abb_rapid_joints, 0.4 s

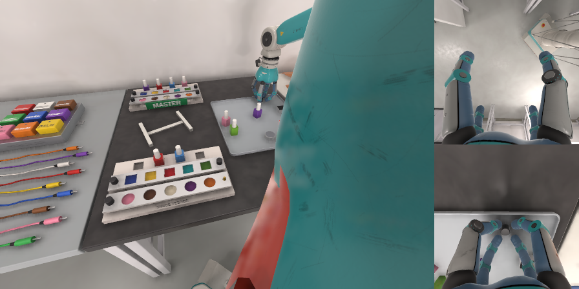R joints 3 67 -19 54 -100 63 -27, 272 -712 21, 1 0 -100, -100 2 -1, 26, tips 0 -20 123, 20 0 123, 0 20 123, -20 0 123. L joints 92 99 -61 105 -64 111 -57, 349 442 527, 0 0 -100, 0 -100 0, 126, tips 0 73 123, 73 0 123, 0 -73 123, -73 0 123. Torso joints 500. Base. Head -60 45. Camera 117 -70 376, 35 -61 -71, -87 -50 0
T_ROB_R: MoveAbsJ [2.5,66.9,-18.7,54.2,-100.1,63.2,-27.2], vmax, fine, tool0;
T_ROB_R: g_MoveTo 26.3;
T_ROB_R: Set_thumb [0.0,-19.9,123.0];
T_ROB_R: Set_index [20.0,0.0,122.7];
T_ROB_R: Set_middle [0.0,19.8,123.1];
T_ROB_R: Set_ring [-20.1,0.0,123.0];
T_ROB_L: MoveAbsJ [92.3,98.9,-60.6,104.7,-64.4,111.4,-57.1], vmax, fine, tool0;
T_ROB_L: g_MoveTo 126.1;
T_ROB_L: Set_thumb [0.0,72.7,123.1];
T_ROB_L: Set_index [72.8,0.0,123.1];
T_ROB_L: Set_middle [0.0,-72.8,123.1];
T_ROB_L: Set_ring [-72.8,0.0,123.1];
Set_torso [500.2];
Set_base [0.0,0.0,0.0];
Set_head [-60.0,44.9];

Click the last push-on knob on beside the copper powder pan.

T_ROB_R: MoveAbsJ [2.8,66.6,-18.9,53.7,-100.2,63.1,-27.5], vmax, fine, tool0;
T_ROB_R: g_MoveTo 24.3;
T_ROB_R: Set_thumb [0.0,-17.4,123.0];
T_ROB_R: Set_index [17.8,0.0,122.6];
T_ROB_R: Set_middle [0.0,17.3,123.1];
T_ROB_R: Set_ring [-17.7,0.0,123.0];
Set_base [0.0,-0.1,0.0];
